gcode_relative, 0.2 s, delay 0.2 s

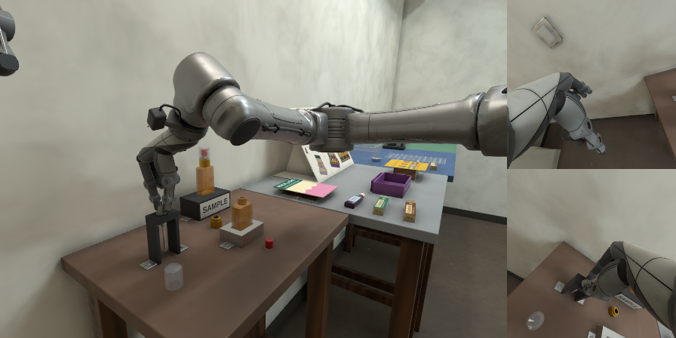R 707 -237 108, 0 0 -100, 91 -42 0, 2, tips 16 36 135, 18 60 137, 7 47 76, -11 44 67. L 690 53 318, 0 0 -100, -100 0 0, 104, tips 9 10 133, 25 -112 135, 6 -113 135, -11 -113 131. Camera 446 204 292, 19 -95 -24, -98 -20 1

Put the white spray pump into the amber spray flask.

T1 G91 G1 X-1.1 Y-1.5 Z36.8 A0.0 B0.0 C0.0 S0.0
T1 M100 (middle) 0.0 0.1 -1.8
T1 M100 (ring) 0.0 1.2 -1.9
